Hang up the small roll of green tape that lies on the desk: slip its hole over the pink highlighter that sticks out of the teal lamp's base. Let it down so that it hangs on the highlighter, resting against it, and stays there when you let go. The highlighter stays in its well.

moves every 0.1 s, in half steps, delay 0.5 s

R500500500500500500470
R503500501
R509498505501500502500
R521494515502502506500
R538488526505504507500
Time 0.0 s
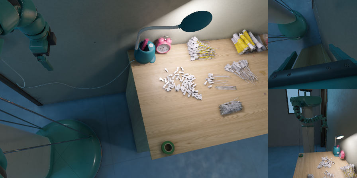C568 R439655343500600500489500599110e421597292

R560484537506504510500
R577480543508506514500
R589476540508508516500
R595476533508508516500
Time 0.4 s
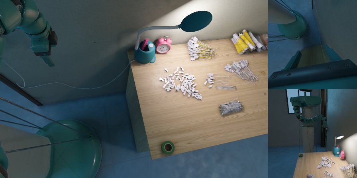C568 R440655344499600500489500599080e422597292

R599478523508508516500
R602478513508510516500
R600480502507512517500
R602480492505512517500
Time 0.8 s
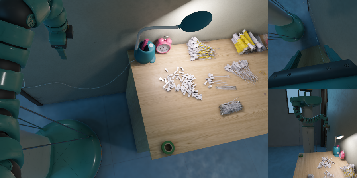C568 R454651352491599505493495600080e438595298

R599478484507512517500e620482472
R594480476505512517500e619474457
R589480465505512517500e621468446
R591480458505514517500e619468438
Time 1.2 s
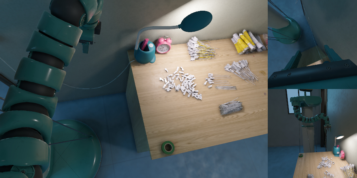C568 R478646356479597512503489599080e469592300

R588480450505516519500e616470428
R586478445505516519500e607470423
R583476439505516519500e602468421
R577476433504516520500e595466419
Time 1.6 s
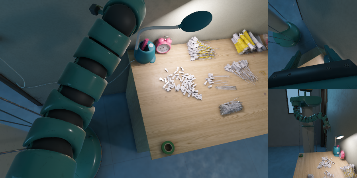C568 R499642351468593517513487598080e495587292

R573474430505518519500e588460412
R568474428505518519500e581454412
R564472423505520519500e566472412
R564468423505520519500e559480414
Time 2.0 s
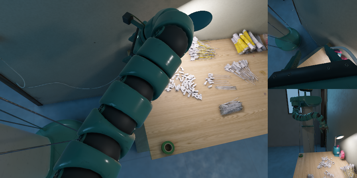C568 R517638340458587525526486595080e518580276

R560468423508520520500e549488412
R556468420507520519500e548482410
R551468417507522519500e541480407
R546466415507522519500e531492404
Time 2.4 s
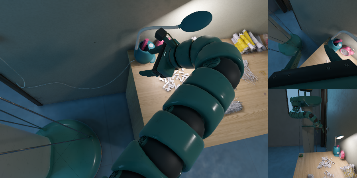C568 R531634326450581533539487591080e532573262

R546462415509522518500
R543462414510522520500
R543462412510524520500
R539462414509524518500e516476404
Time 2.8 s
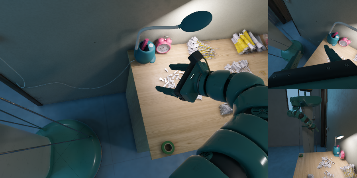C568 R546626307445570547557490582080e544568237

R535462413511524517500
R536458411511524517500
R529460415513522516500
R527464421511522513500
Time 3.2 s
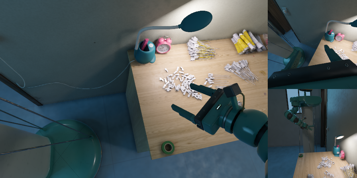C568 R555619290446560559569492572080e547569221

R522470435509518512500e500470435
R514478454506512509500
R509484475504508505500
R503494490
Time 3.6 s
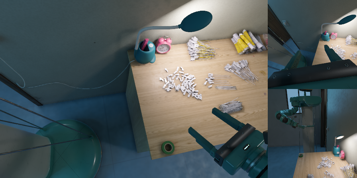C568 R564610269452546575583497555080e548566195

R499498498
hold
hold
hold
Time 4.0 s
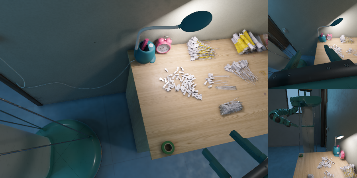C568 R568605258457539582589500546080e547562185

hold
R495496504
hold
hold
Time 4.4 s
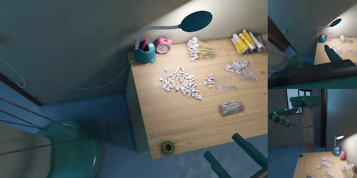C568 R568605257458539582589500546080e547563184

R496498501
hold
hold
R498502501
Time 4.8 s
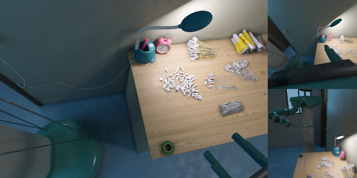C568 R568605257457539582589500546080e547562184

R498508501e502510499
R497514503e502516499
R497520503e500526500
R496528501e499532498
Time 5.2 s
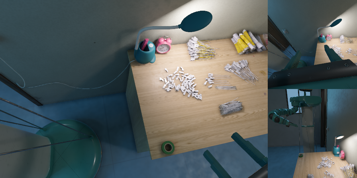C568 R568605257457539582589500546080e547562184

R496536501e502540499
R498540501e502544499
R499546503e503550501
R497552503e503556501
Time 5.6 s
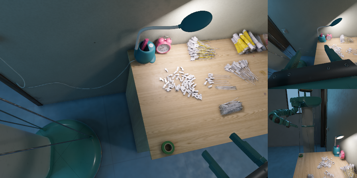C568 R568608257458539582589500546080e547565184

R497558503e503558501
R498560501e502558499
R498550501e502552499
R499546503e500548500
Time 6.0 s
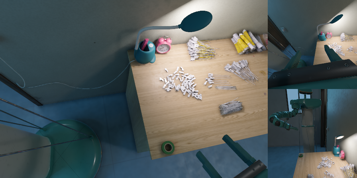C568 R568616257458539582589500546080e547572184

R497544503e500548500
R496544501e500548500
R498542501e502546499
R498544501e502546499
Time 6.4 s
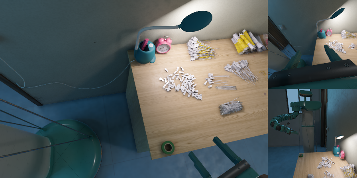C568 R568630257457539582589500546080e547587184

R499544503e500548500
R497544503e500550500
R496546501e500548500
R498542501e502546499
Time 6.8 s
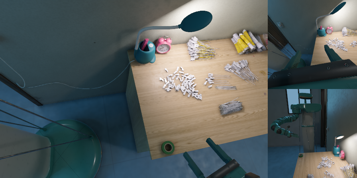C568 R568640257457539582589500546080e547597184

R498542501e502546499
R499544503e500548500
R498546501e500548500
R498546501e500548500
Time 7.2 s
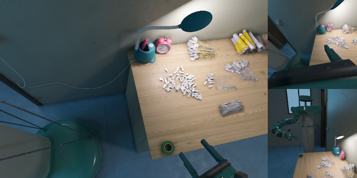C568 R568648258457539582589500546080e547604185

R496544501e500548500
R497542503e500548500
R499546503e500548500
R498546501e502548499
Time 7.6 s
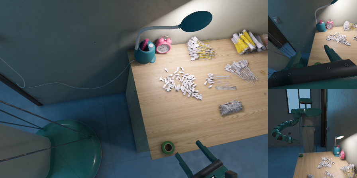C568 R568660257458539582589500546080e547616184

R498544501e500548500
R498544501e500548500
R498544501e500548500
R499544503e500548500
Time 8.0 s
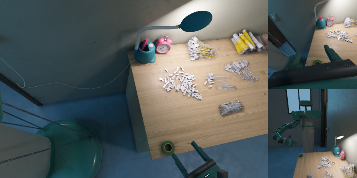C568 R568670258458539582589500546080e547626185

R499546503e500548500
R496546501e500548500
R496542501e500546500
R498538501e500544500
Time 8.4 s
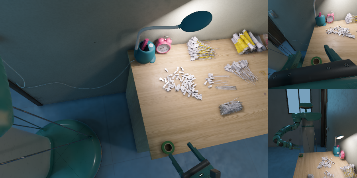C568 R568680257458539582589500546080e547636184

R500534500e499542498
R498528501e499534498
R498520501
R499512503
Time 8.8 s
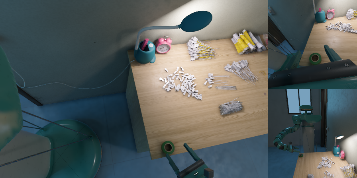C568 R567689258457539582589500546080e547646184

R499506503
hold
hold
hold
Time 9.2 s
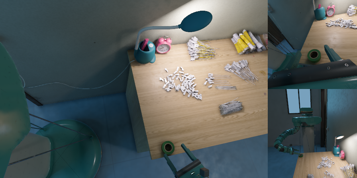C568 R568696257458539582589500546080e547653184

R495506504
R494512507
R491524510
R489534515
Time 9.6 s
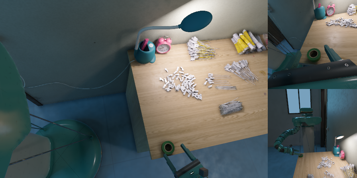C568 R568697257457539582589500546080e547654184

R487538516497500499500
R488536513497500499474
R491526510
R495518509
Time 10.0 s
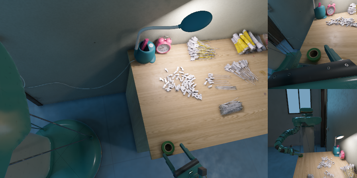C568 R567700259457539582589500546080e547655185

R497510503
R499504503
hold
hold
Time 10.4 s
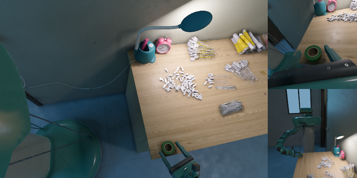C568 R565707261458539582589500546080e546660187

hold
R498496501500502500495
R497488503
R497472508e494490500
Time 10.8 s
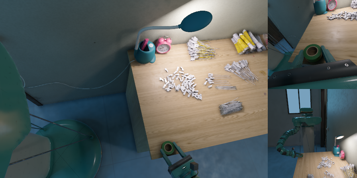C568 R565708262458539582589500546058e546661188

R495460515
R494452533
R489452554
R485458577501502502500
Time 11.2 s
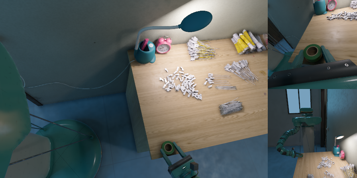C568 R565707262458539582589500545058e546660187

R482464591
R481468600501502502500
R481470600
R486476583
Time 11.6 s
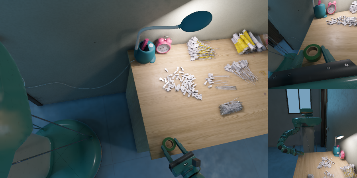C568 R564699268458540582589500545058e544655191

R486482563501504502500
R489484554
R489484558
R485478577501504502500
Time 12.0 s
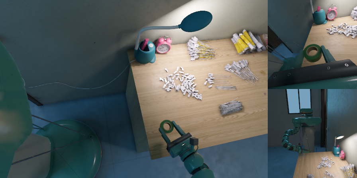C568 R560692289458539582589501545058e544652204

R482474595499506503500
R480470602500508504500
R482468606501510504500
R482470606501510504500
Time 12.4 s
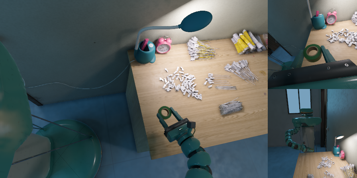C568 R558688302459538583590502543058e543651213

R481470604500510506500
R483470604500512506500
R482472602502512506500
R484474596501510504500
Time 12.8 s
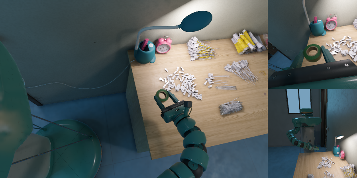C568 R554682323462537585592505539058e542651227

R486476583500508504500
R490480562500508504500
R494488539501506502500
R495494521
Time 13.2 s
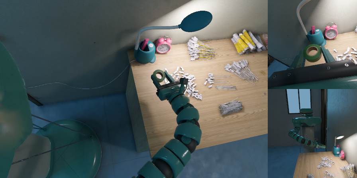C568 R551676345466535587594509533058e540648244

R497496510
hold
hold
hold
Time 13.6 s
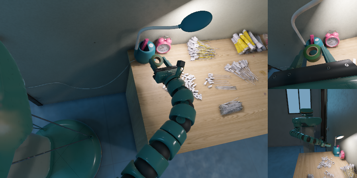C568 R548672358469534589595512528058e538645254

hold
hold
R501500497
hold
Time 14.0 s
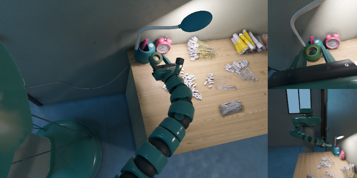C568 R548672359469534589595512528058e538645255

hold
hold
R496498506
R494498513
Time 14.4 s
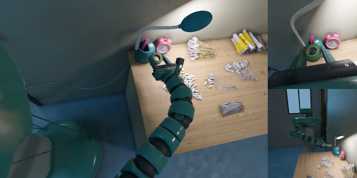C568 R548672359469534589595512528058e538645255

R489498528498500501500
R487500544496500501500
R482498559496498501500
R480498568496498501500e495500569
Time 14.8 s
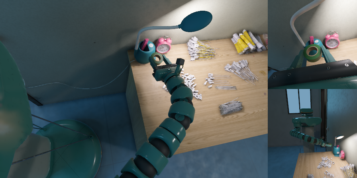C568 R549672359470534589595512528058e538645255

R479500571496498501500
R480504568496500501500
R480504559496500501500
R484500552496500501500
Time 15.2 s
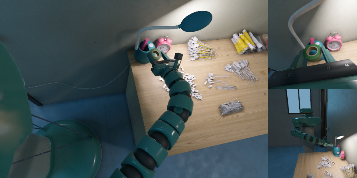C568 R546672368468535588595514529058e538643264

R486502540
R488504530
R493504520
R493502514
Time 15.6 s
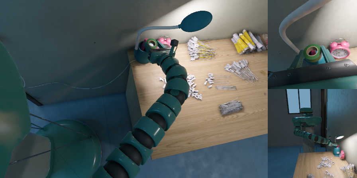C568 R543672381466537587594516530058e536643275

R496500506
hold
hold
hold
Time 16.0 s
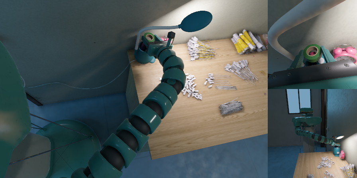C568 R540673389466538586594517530058e533642287

R497498499
R497500499
R497502499499498498500
R496506500499496498500
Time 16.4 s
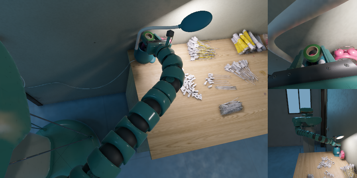C568 R540673390466538586594517530058e532642287

R495512498501496497500
R495514498500494496500
R495514498500494496500
R493512498502494493500
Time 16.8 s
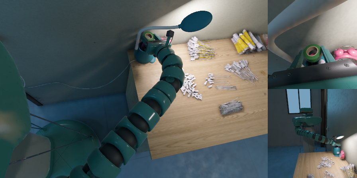C568 R540673390466538586594516530058e532642288

R492512497503492492500
R491510495503490490500
R493510494504490488500
R493508494504490488500
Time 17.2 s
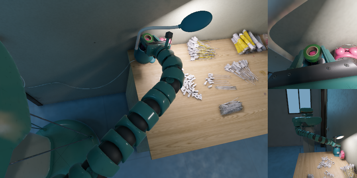C568 R539677390463539584593514534058e532645289

R493506494505492490500
R494502496503494492500
R495500498502496495500
hold
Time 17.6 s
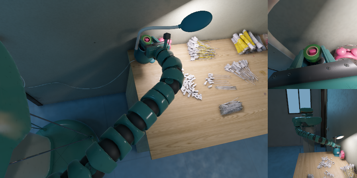C568 R538679389461540583591506540058e532649289

hold
hold
hold
hold
